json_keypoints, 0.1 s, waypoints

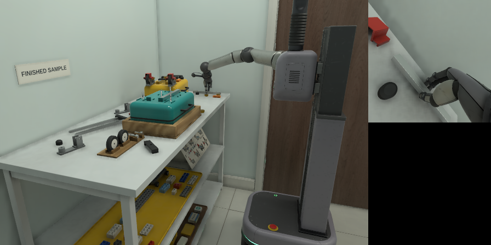R 585 -474 777, -1 0 -100, 4 -100 0, 11, tips 13 27 104, 20 51 105, 5 50 106, -8 34 49. Base. Camera 83 1321 1153, 34 -89 -31, -94 -35 -1
{"arm": {"points": [586.2, -474.1, 897.2, 584.6, -458.7, 777.2, 585.9, -489.6, 777.2], "thumb": [13.0, 27.2, 104.4], "index": [20.1, 51.1, 105.2], "middle": [5.0, 50.3, 105.7], "ring": [-8.4, 33.9, 49.2]}, "base": [0.0, 0.0, 0.000]}

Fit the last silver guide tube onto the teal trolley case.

{"arm": {"points": [585.3, -475.1, 977.2, 584.9, -464.7, 857.3, 585.7, -484.7, 857.2], "thumb": [14.7, 45.1, 98.5], "index": [19.0, 44.0, 103.2], "middle": [4.3, 40.3, 101.4], "ring": [-8.4, 34.9, 47.2]}}
